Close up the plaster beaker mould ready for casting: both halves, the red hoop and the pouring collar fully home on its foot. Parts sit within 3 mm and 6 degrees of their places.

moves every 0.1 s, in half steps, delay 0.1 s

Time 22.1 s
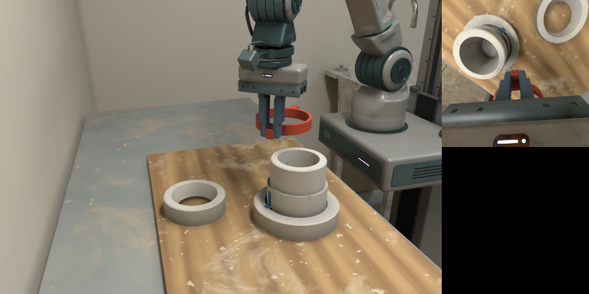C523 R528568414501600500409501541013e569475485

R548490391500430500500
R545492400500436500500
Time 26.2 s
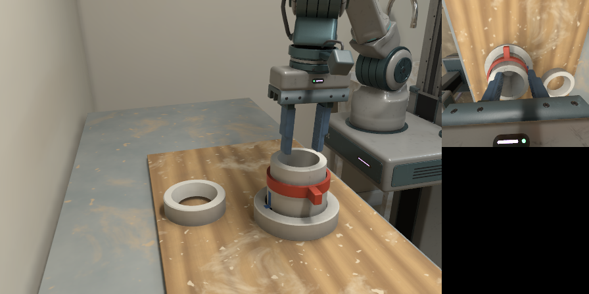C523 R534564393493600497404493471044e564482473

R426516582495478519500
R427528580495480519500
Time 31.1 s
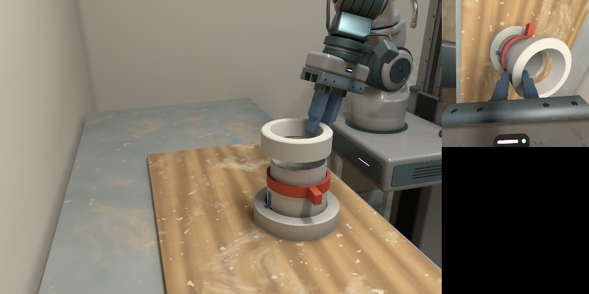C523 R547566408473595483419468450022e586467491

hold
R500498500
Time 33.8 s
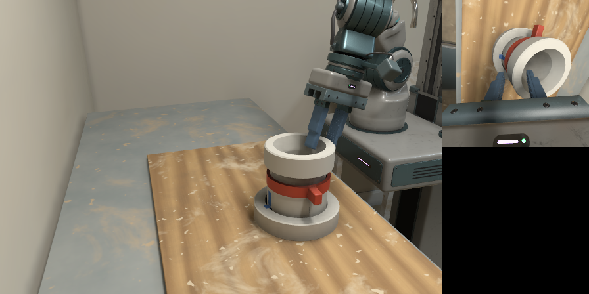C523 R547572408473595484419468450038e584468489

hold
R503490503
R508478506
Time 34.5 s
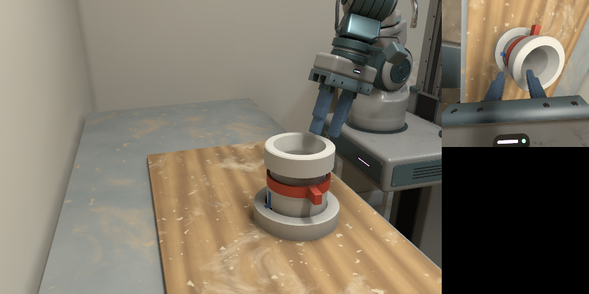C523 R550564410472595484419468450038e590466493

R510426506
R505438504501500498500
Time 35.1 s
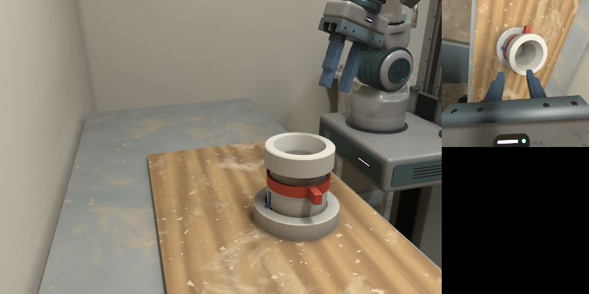C523 R552546411473595484420468450038e601463498

hold
hold
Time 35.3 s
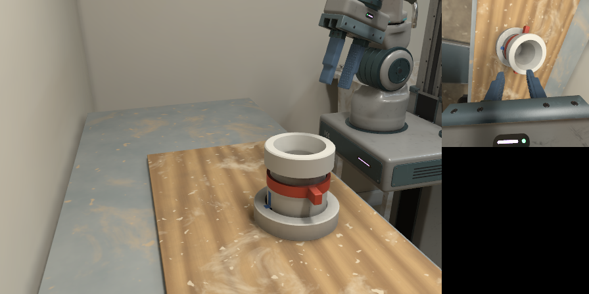C523 R552545411473595484419468450038e601463498

hold
hold
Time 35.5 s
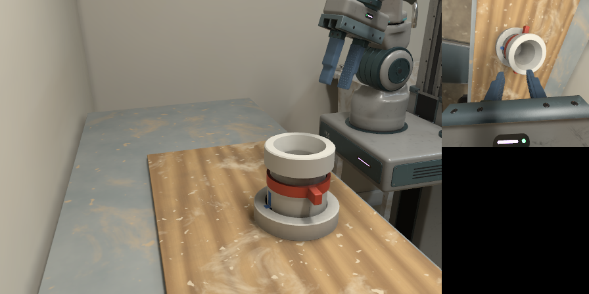C523 R552545411473595484419468450038e601463498

hold
hold
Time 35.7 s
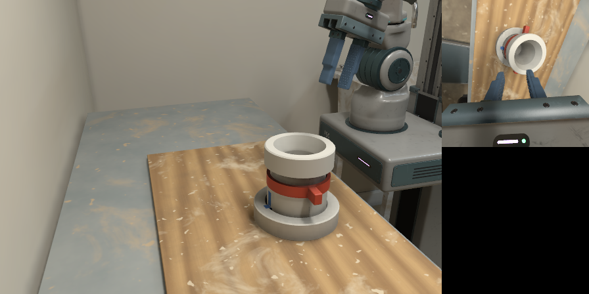C523 R552545411473595484419468450038e601463498

hold
hold
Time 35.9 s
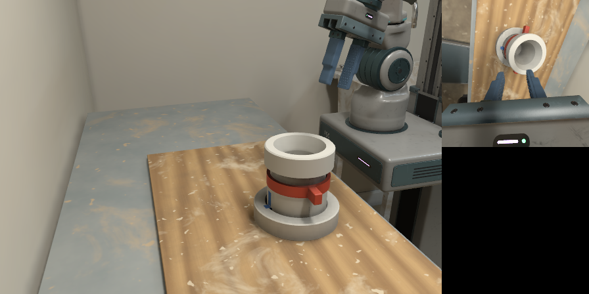C523 R552545411473595484419468450038e601463498

hold
hold
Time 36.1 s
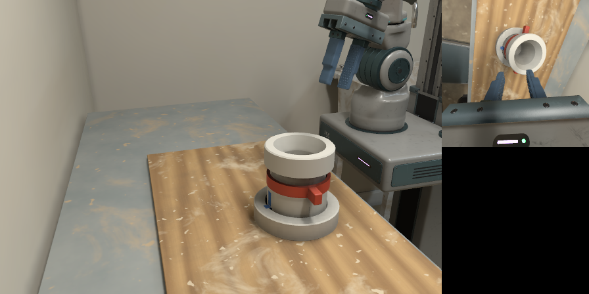C523 R552545411473595484419468450038e601463498

done
